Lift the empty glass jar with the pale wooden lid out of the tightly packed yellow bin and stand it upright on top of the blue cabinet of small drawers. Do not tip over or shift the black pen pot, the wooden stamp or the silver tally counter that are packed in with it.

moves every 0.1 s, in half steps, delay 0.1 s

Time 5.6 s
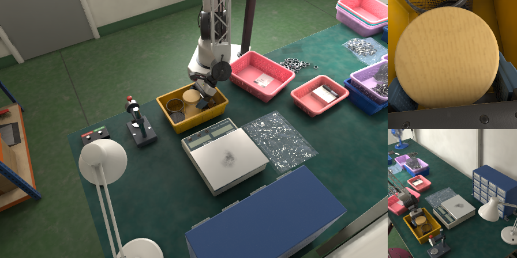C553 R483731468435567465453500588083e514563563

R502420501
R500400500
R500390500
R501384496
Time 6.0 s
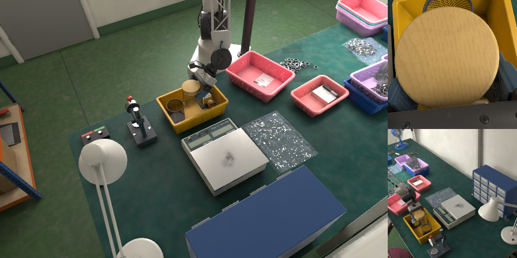C553 R483714468435567465452500588083e513556576

R503386492
R507388478
R512392464
R520400445
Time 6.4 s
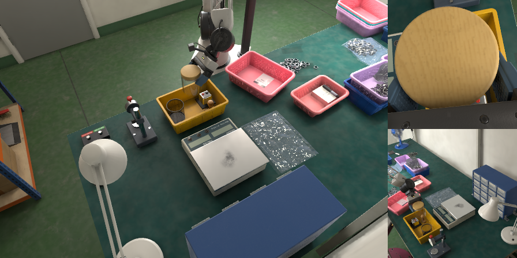C553 R484694466435567465452500588083e513549593

R525412431499498502500
R529426419499496502500
R534436410500494500500
R536448404500494500500
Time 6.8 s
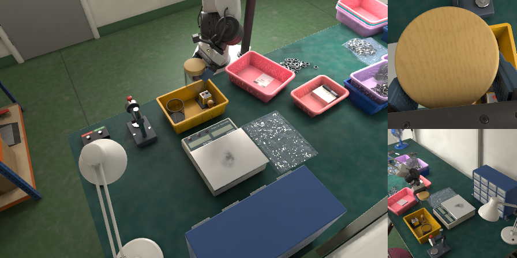C553 R489675453435567464452500587083e513545594

R537456400499492502500
R539464396499490502500
R539468396500488500500
R539470396498486499500
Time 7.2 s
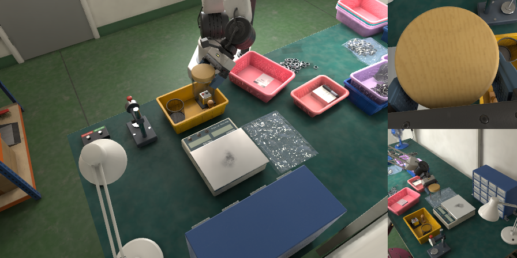C553 R497665429438567460446500584083e514545580

R539472394497486500500
R539470394499486502500
R539470394500484500500
R541470395500484500500
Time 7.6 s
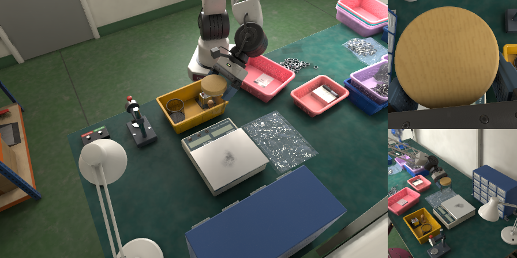C553 R505659407442567454438500579083e516545565

R538472395499484502500
R538470395497484500500
R539470394498484499500
R541472395500484500500
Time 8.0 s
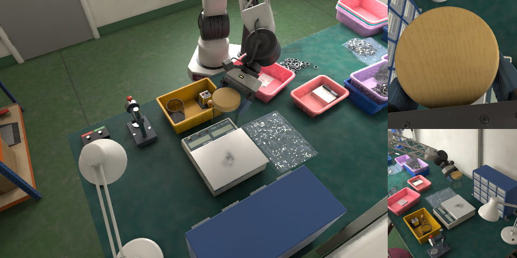C553 R513654385448567448430500571083e519547550

R539472394499484502500
R539474394497484500500
R539478394497484500500
R539478394499486502500
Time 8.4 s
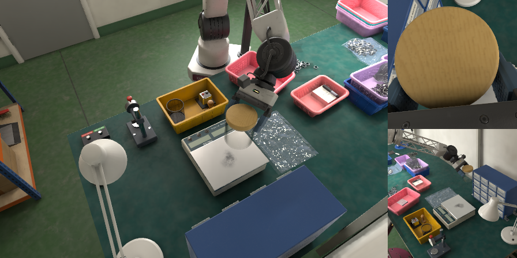C553 R522648363454567442422500563083e522551535

R540482392500486500500
R540484392498488499500
R539488394497490500500
R537492392499492502500
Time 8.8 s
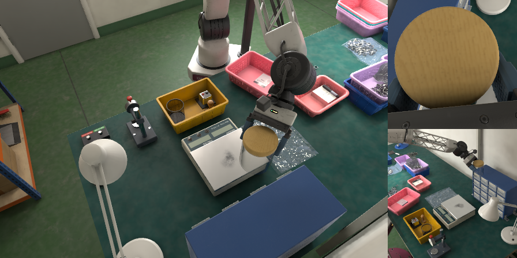C553 R530645341459567439417500556083e525557518

R539496394499492502500
R538510398
R534524410498496499500
R524540433
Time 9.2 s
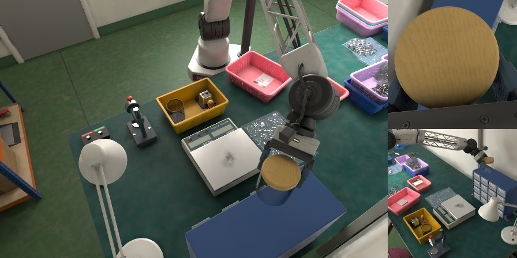C553 R538646319461567437415500552083e529566500

R515548458
R507542480
R502534494
R500516500
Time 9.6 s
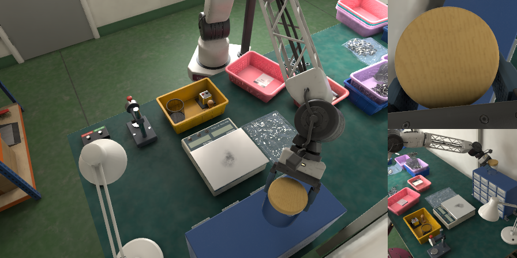C553 R541655311462567436414500551083e532574490

hold
hold
hold
R500500500499500502500
hold
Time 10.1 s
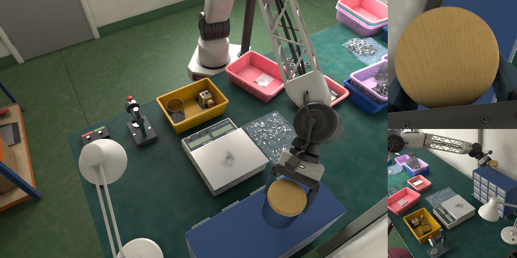C553 R541657311462567436414501551083e532574489

hold
hold
R502500501
R502504501
R500506500
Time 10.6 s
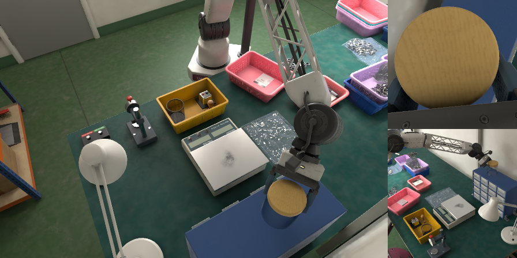C553 R541657311462567436414500551083e532574489

R499508502
R499508502
R500508500
R500506500
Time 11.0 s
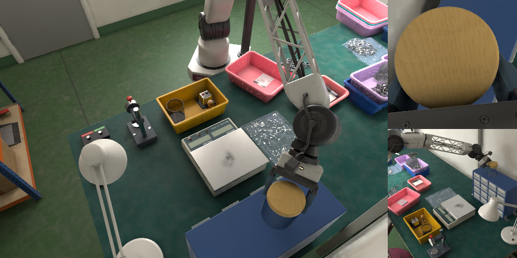C553 R541659311462567436414500551083e532575489

R500498500
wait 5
R500500500500500500511
hold
hold
hold
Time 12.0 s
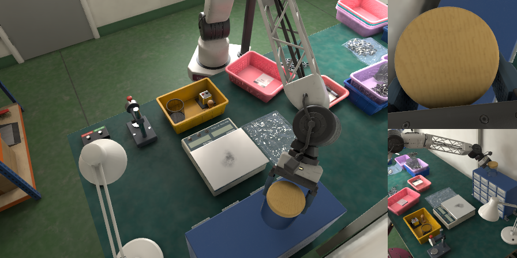C553 R540659311462567436414500551083e532575489

hold
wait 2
R505494506
R509484515
R515470527
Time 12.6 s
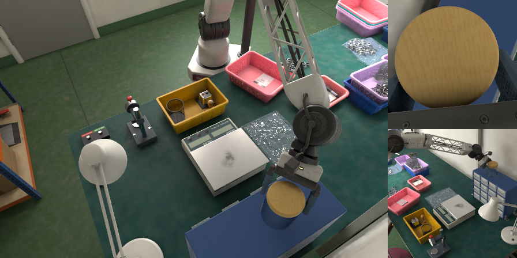C553 R541659312462567436414500551094e532575489

R522462537
R529448548501500498500
R534440557504500498500
R535440560504500498500
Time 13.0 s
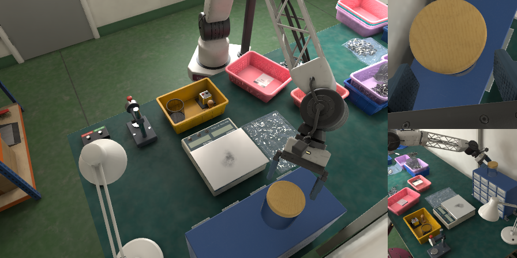C553 R545651319462567436414500551094e533569497

R534442557504500498500
R528452549504500498500
R524458541504500498500
R518472529504500498500
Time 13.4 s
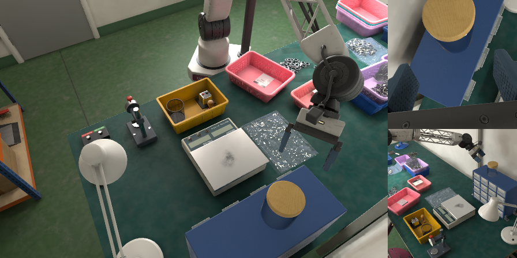C553 R552639331463569438414500551094e533562508

R513480520
R505490509
R502494504
hold
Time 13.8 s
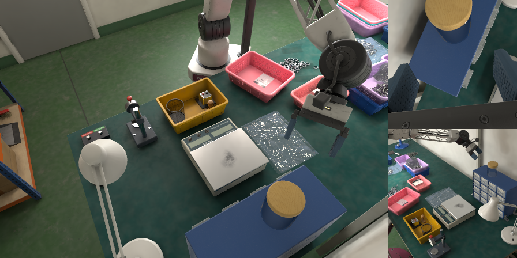C553 R555634335464570439414500551094e534560512

hold
hold
hold
hold
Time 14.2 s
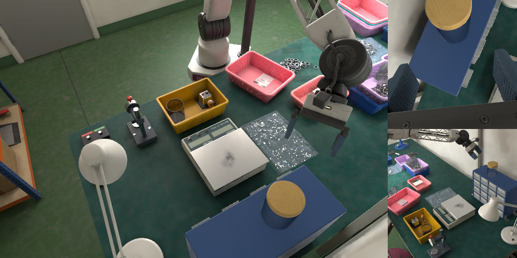C553 R555634335464570439414500551094e534560512

hold
hold
hold
hold
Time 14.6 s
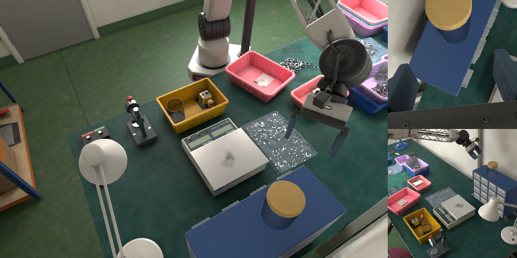C553 R555634335464570439414500551094e534560512

done
